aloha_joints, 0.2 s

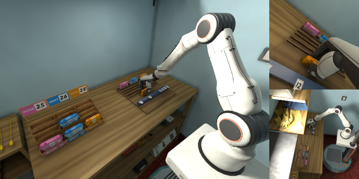R joints 17 39 105 -93 -16 82, 698 -120 853, 0 0 -100, 99 11 0, 17, tips 21 41 177, 34 80 178, 9 80 178, -13 58 83, -30 58 75. Torso joints 578. Base. Camera 56 459 1493, 65 -48 -59, -57 -82 4
[0.298, 0.678, 1.824, -1.621, -0.281, 1.434, 0.13, 0.021, 0.041, 0.177, 0.034, 0.080, 0.178, 0.009, 0.080, 0.178, -0.013, 0.058, 0.083, -0.030, 0.058, 0.075, 0.578, 0.000, 0.000, 0.000]

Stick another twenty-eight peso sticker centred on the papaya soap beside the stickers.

[0.299, 0.685, 1.821, -1.610, -0.281, 1.423, 0.02, 0.021, 0.043, 0.176, 0.034, 0.079, 0.178, 0.009, 0.080, 0.177, -0.013, 0.058, 0.085, -0.030, 0.057, 0.076, 0.578, 0.000, 0.000, 0.000]
